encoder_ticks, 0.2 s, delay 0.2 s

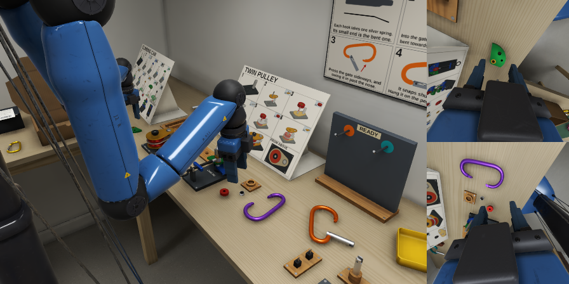R joints -4 -4 123 0 -113 69, 408 -194 148, 10 0 -99, -90 -41 -10, 51. L joints 39 15 84 0 -98 -120, 427 497 59, 0 -1 -100, -99 -15 0, 54. Torso joints 831. Base. Camera -83 -731 652, 53 69 -49, 78 -63 -4
2005,1997,3448,2046,767,2836,51,2493,2215,3000,2051,927,677,54,831,0,0,2048

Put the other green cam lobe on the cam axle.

2005,1997,3448,2046,767,2836,51,2493,2215,2985,2051,941,683,54,831,0,0,2048
